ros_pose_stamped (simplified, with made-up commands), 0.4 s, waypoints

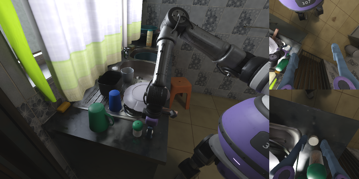R 442 -317 16, 0 0 -100, 72 69 0, 41. L 377 -8 355, 0 0 -100, 0 100 0, 100. Camera 693 -64 510, -42 -68 -60, -87 50 4
right_pose: {position: {x: 0.4421, y: -0.3166, z: 0.0157}, orientation: {x: 0.391, y: 0.920, z: 0.000, w: 0.001}}
right_gripper: {position: 0.0411}
left_pose: {position: {x: 0.3769, y: -0.0079, z: 0.3550}, orientation: {x: 0.001, y: -1.000, z: 0.001, w: 0.000}}
left_gripper: {position: 0.1000}

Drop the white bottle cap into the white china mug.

right_pose: {position: {x: 0.4430, y: -0.3172, z: 0.0109}, orientation: {x: 0.391, y: 0.920, z: 0.000, w: 0.001}}
right_gripper: {position: 0.0241}
left_pose: {position: {x: 0.3768, y: -0.0079, z: 0.3550}, orientation: {x: 0.001, y: -1.000, z: 0.001, w: 0.000}}
